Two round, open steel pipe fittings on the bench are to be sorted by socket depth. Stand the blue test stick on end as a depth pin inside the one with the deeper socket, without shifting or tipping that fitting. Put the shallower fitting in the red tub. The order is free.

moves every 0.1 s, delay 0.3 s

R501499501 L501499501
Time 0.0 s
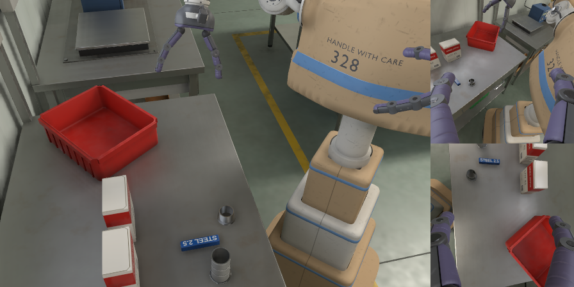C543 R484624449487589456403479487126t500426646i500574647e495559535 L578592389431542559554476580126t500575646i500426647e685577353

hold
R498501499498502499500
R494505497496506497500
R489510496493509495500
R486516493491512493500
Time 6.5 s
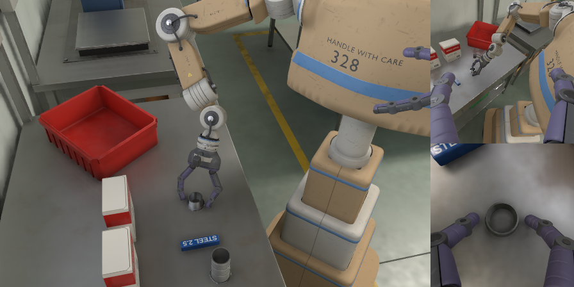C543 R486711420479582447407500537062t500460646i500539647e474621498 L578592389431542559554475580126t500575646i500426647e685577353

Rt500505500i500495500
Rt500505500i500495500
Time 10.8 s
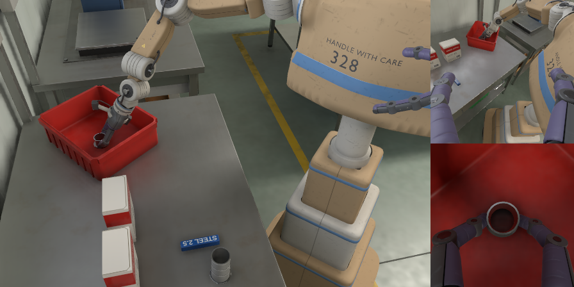C543 R407709480443582496493500600032t500476646i500524647e473611514 L578592389431542559554475580126t500575646i500426647e685577353

Rt500499500i500501500
Rt500497500i500503500
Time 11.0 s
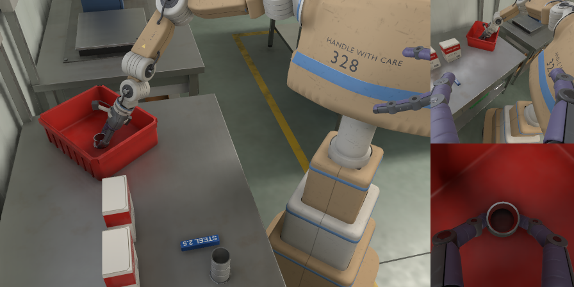C543 R408709480443582496493500600032t500476646i500524647e473611513 L578592389431542559554475580126t500575646i500426647e685577353

Rt500495500i500505500
Rt500489500i500511500
Rt500491500i500508500
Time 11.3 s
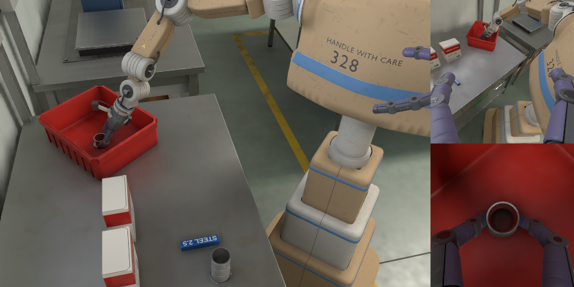C543 R407709480443582496493500600035t500474646i500526647e473611513 L578592389431542559554475580126t500575646i500426647e685577353

Rt500495500
hold
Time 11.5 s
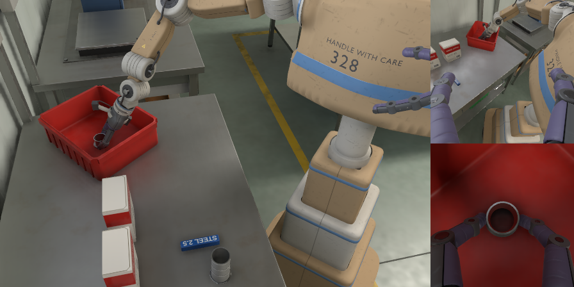C543 R408710480443582496493500600041t500471646i500528647e473611513 L578592389431542559554475580126t500575646i500426647e685577353

hold
R501497500
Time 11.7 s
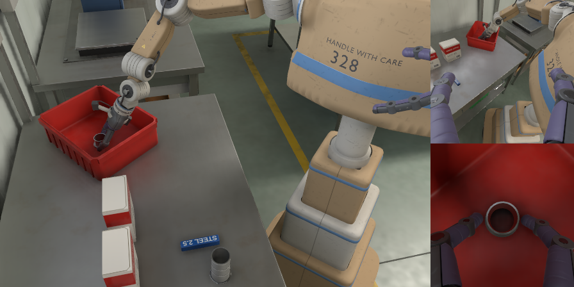C543 R407710480443582496493500600053t500465646i500534647e473611513 L578592389431542559554475580126t500575646i500426647e685577353

R501496501
R502494500
R504489498
R507481495
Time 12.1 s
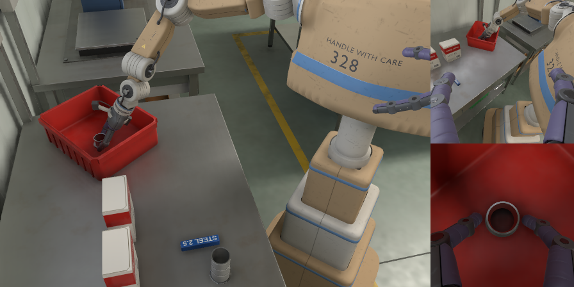C543 R407709480443582496493500600054t500464646i500535647e473611513 L578592389431542559554475580126t500575646i500426647e685577353

R511470492499500500500
R514461489498502500500
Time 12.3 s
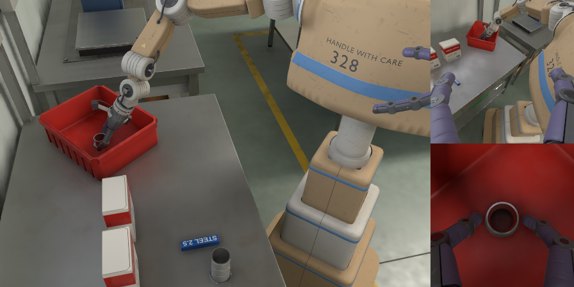C543 R408709480443582496493500600054t500464646i500535647e473610514 L578592389431542559554475580126t500575646i500426647e685577353

R518454485494509500500
R522450481489516500500
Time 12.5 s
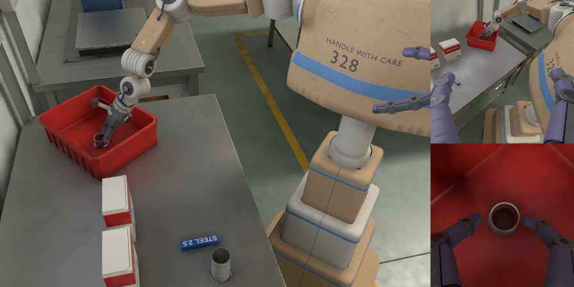C543 R409705479443582496493500600054t500464646i500535647e473609516 L578592389431542559554475580126t500575646i500426647e685577353

R525454478484521500500
R526462477481525499500
